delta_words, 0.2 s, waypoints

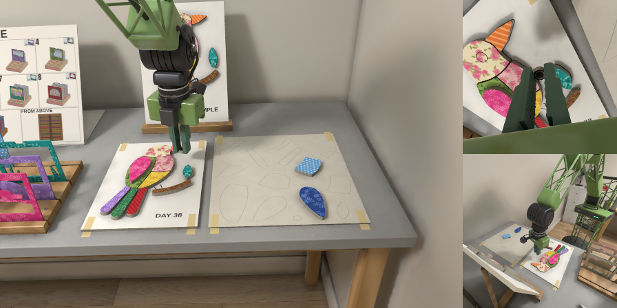R -131 470 711, 0 100 -1, 94 0 -33, 13. Camera 503, -2 56 83, 100 4 0

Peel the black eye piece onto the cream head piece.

R left 36 down 3 away 30 ccw 2 close 4
